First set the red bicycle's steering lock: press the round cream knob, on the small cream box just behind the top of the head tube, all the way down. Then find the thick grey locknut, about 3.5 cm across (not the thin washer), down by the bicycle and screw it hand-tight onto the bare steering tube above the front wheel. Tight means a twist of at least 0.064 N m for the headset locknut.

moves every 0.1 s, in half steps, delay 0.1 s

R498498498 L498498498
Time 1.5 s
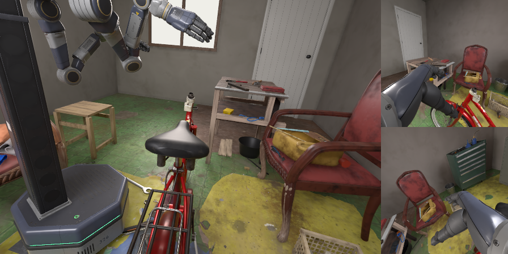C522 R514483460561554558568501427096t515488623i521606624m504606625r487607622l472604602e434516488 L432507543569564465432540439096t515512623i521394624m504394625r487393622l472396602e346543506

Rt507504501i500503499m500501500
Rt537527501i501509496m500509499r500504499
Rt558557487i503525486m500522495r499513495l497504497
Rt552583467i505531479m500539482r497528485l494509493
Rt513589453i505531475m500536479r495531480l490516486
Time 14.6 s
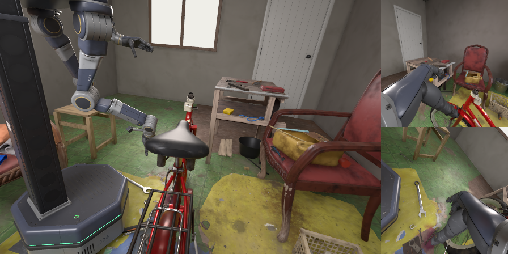C522 R451641493500600500472500596071t515488623i515604624m506544575r490540566l478539560e398555446 L437508546569564465432540439096t515512623i521394624m504394625r487393622l472396602e357553520

R500538500e500540500 L498538498e502540500
R498540500e500540500 L498540500e500540500
R500540498e500540500 L500540500e500540500
R500538498e500540500 L500538498e500540502
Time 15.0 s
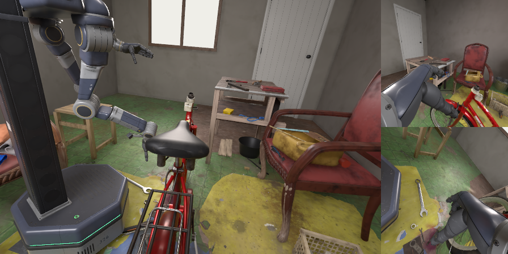C522 R451650493500600500472500596071t515488623i515604624m506544575r490540566l478539560e398564446 L437517546569564465432540439096t515512623i521394624m504394625r487393622l472396602e357562520

R500540500e500542500 L498540498e500540500
R498538500e500542500 L498538498e502540500
R500540498e500542498 L498540498e500540500
R500540500e500540500 L500538498e500540500
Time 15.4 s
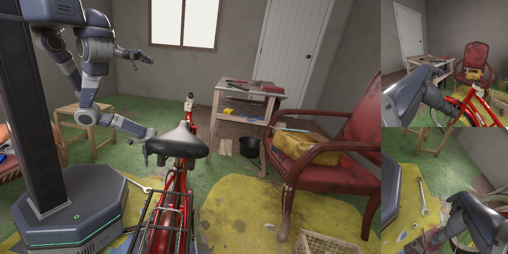C522 R451660493500600500472500596071t515488623i515604624m506544575r490540566l478539560e398575446 L437527546569564465432540439096t515512623i521394624m504394625r487393622l472396602e357573520

R500538500e500540500 L500538498e500540500
R498538500e500540500 L500538500e502540502
R500540498e500542500 L498540500e500542500
R500540498e500542500 L498540498e500542500
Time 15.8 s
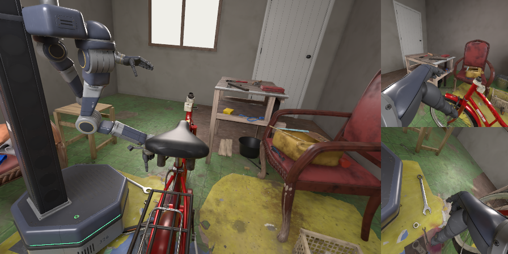C522 R451669493500600500472500596071t515488623i515604624m506544575r490540566l478539560e398584446 L437536546569564465432540439096t515512623i521394624m504394625r487393622l472396602e358582520

R500542500e502542498 L498542498e498542500
R500540500e500542500 L500540498e500540500
R500538500e500540500 L500538498e502540502
R498540500e500540500 L498538500e500540500
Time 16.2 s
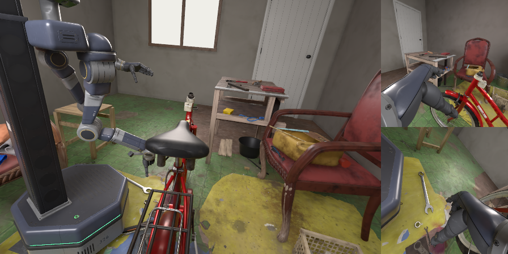C522 R451677493500600500472500596071t515488623i515604624m506544575r490540566l478539560e398591446 L437544546569564465432540439096t515512623i521394624m504394625r487393622l472396602e357589520

R498540500e500540500 L498538500e500540500
R500540498e500540500 L500540498e500540500
R500538498e500540500 L500538498e502540502
R500538500e500540500 L498538498e502540500
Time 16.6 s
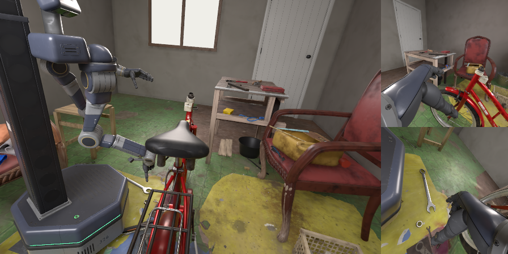C522 R451687493500600500472500596071t515488623i515604624m506544575r490540566l478539560e398602446 L437554546569564465432540439096t515512623i521394624m504394625r487393622l472396602e357600520

R500538500e500540500 L498538498e500540500
R500538500e500540500 L500538498e500540502
R500540500e500540498 L500540500e500540500
R498540500e500540498 L500540500e500540498
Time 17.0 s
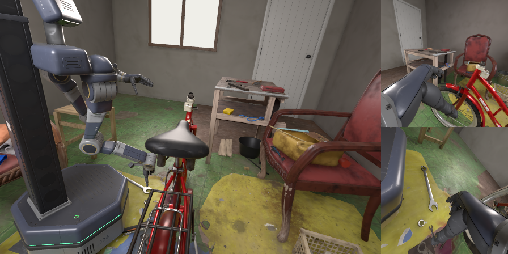C522 R451695493500600500472500596071t515488623i515604624m506544575r490540566l478539560e398609446 L437562545569564465432540439096t515512623i521394624m504394625r487393622l472396602e358607520

R500540498e500540500 L498540498e500540500
R500540500e500542500 L498540498e500542500
R500540500e500542500 L500540500e500542502
R500538500e500542500 L500538500e500540502
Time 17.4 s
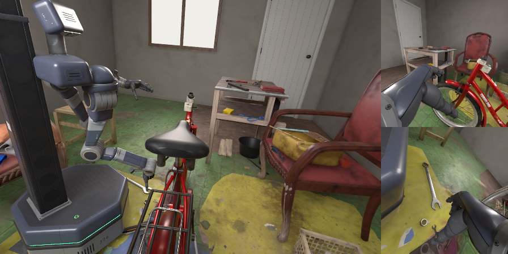C522 R451704493500600500472500596071t515488623i515604624m506544575r490540566l478539560e398618446 L437571546569564465432540439096t515512623i521394624m504394625r487393622l472396602e357616520

R500536500e498540500 L498536498e502538502
R500532500e496538502 L498530498e505536506
R500524498e496534502 L500524498e507532509
R500516500e496524502 L500518500e504522504
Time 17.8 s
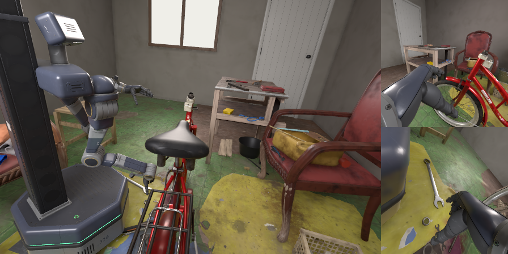C522 R451712493500600500472500596071t515488623i515604624m506544575r490540566l478539560e397629446 L437579546569564465432540439096t515512623i521394624m504394625r487393622l472396602e358626522

R498510500e500512500 L500510500e500512500
hold
R500502500
L498502498
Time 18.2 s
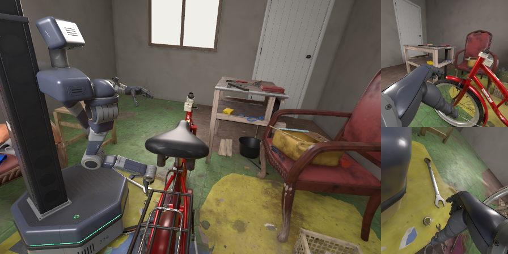C522 R451713493500600500472500596071t515488623i515604624m506544575r490540566l478539560e397630446 L437580546569564465432540439096t515512623i521394624m504394625r487393622l472396602e359627522

hold
hold
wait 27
R500502500t500502501i500499501
R498520500500498500500t500514501i500491501
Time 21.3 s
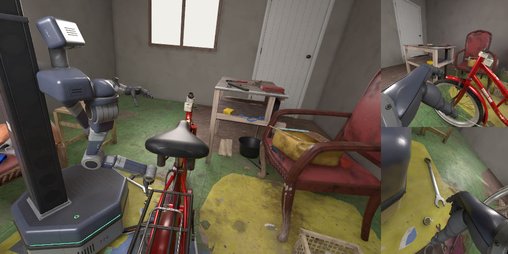C522 R451713493500600500472500596071t515488623i515604624m506544575r490540566l478539560e397630446 L437581546569564465432540439096t515512623i521394624m504394625r487393622l472396602e358628522

R498540500500496500500t500516501i500488501
R500550498500496500500t500512500i500486500
R500552500502496498500t500510500i500488500
R500554500502496498500i500493500m500500499
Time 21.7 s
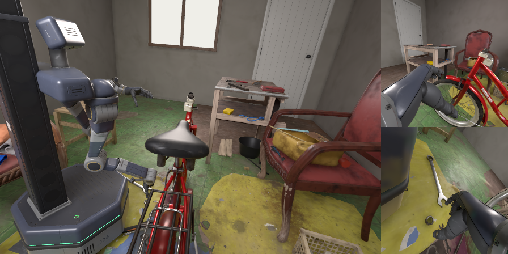C522 R451721493500600499469501595050t515503624i515592625m506544575r490540566l478539560e402632444 L437581546569564465432540439096t515512623i521394624m504394625r487393622l472396602e358628522

R500552500502496500500t501523499i502479499m500500497r500500498l501501498
R498548498t500503500i500496500m500499500r500499500l501500500
R496540498500498500500t501518498i502482498m500500499r500500498l501500499
R498522500t499492500i499509500m500500502r500500501l500500501
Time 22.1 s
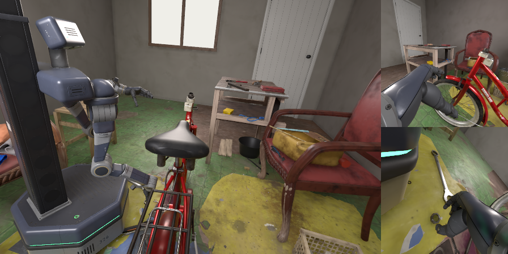C522 R451732493500600500467500594026t516518624i516574625m506544573r490540565l479539559e411635439 L437581546569564465432540439096t515512623i521394624m504394625r487393622l472396602e358628522

hold
Ri499512501
Rt500495500
hold
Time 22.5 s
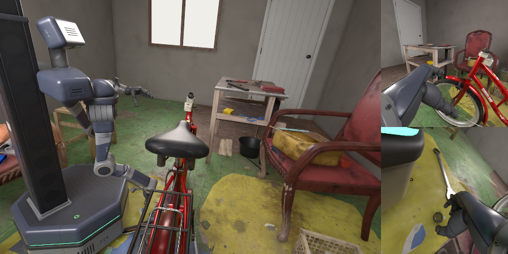C522 R450735492500600500466500594036t515512624i515582625m506544574r490540566l479539559e413635441 L437581546569564465432540439096t515512623i521394624m504394625r487393622l472396602e358628522

hold
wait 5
R500512500t500510500i500492500
R500524500t500513500i500488500
R500524500t500513500i500488500
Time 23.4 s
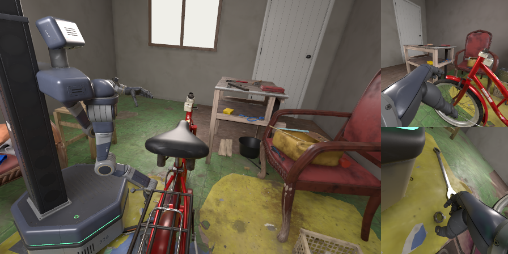C522 R450738492500600500466500594028t515517625i515577626m506544575r490540566l479539559e414634444 L437581546569564465432540439096t515512623i521394624m504394625r487393622l472396602e358628522

R500518500t500510500i500489500
R500510500t500503499i500495499m500500499
Rt501509498i501489498m500500497r500500497l500500498
Rt502515496i502484496l501500497
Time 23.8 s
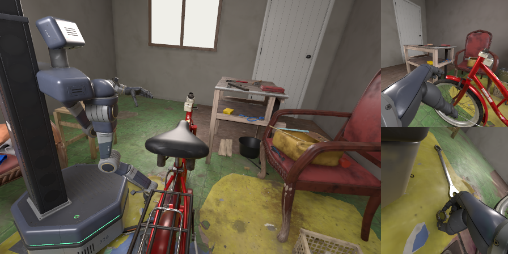C522 R450741493500600500466500594017t515525624i515569625m506544573r490540566l479539559e416634447 L437581546569564465432540439096t515512623i521394624m504394625r487393622l472396602e358628522

Rt502516496i502484496m500500497r500500497
Rt501517496i502484496m500500497r500500497l501501497
Rm500500497r500500497
Rm500500497l500500498
